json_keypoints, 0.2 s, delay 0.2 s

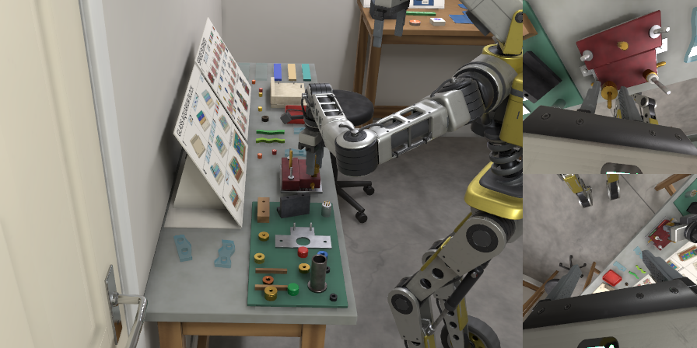R 339 36 363, 0 0 -100, 0 100 0, 110. L 374 310 66, 0 0 -100, 12 -99 0, 34. Camera -366 1484 889, 53 -67 -52, -78 -62 1
{"right": {"points": [338.9, 36.1, 482.8, 339.0, -28.7, 362.7, 339.0, 101.3, 363.0]}, "left": {"points": [373.7, 310.0, 186.0, 377.2, 283.2, 66.0, 370.9, 336.8, 66.0]}}

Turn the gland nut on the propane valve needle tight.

{"left": {"points": [374.0, 310.1, 185.9, 396.6, 295.5, 65.9, 351.3, 324.7, 65.9]}}
